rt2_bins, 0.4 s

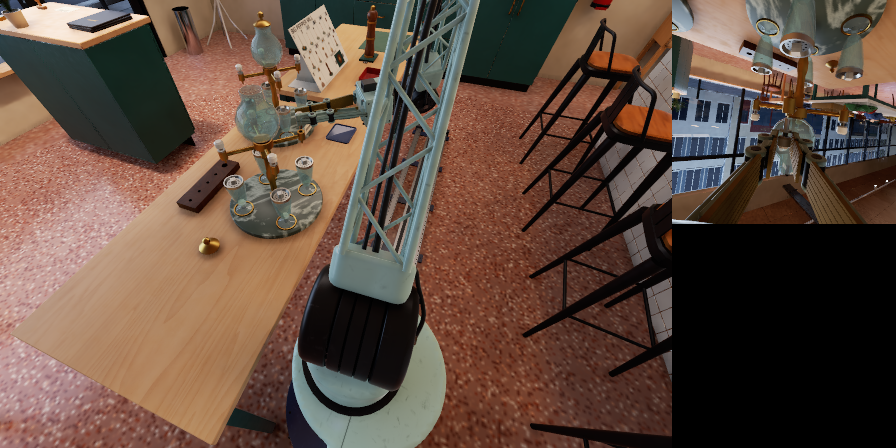R 369 -501 306, 84 54 -10, -54 84 0, 22. Base. Camera 9 140 727, 24 -58 -78, -93 -38 0

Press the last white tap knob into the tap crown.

0 128 128 125 128 130 128 241 128 128 128
